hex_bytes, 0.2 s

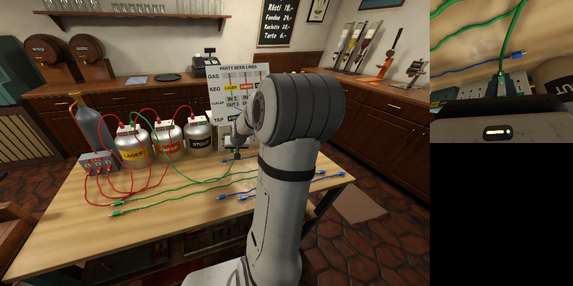R 103 502 615, 1 87 49, -100 0 1, 15. Base. Camera 1396, 0 60 80, 100 0 0

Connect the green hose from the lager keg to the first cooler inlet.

7CD8EC9126F77FE60BFF3800800800
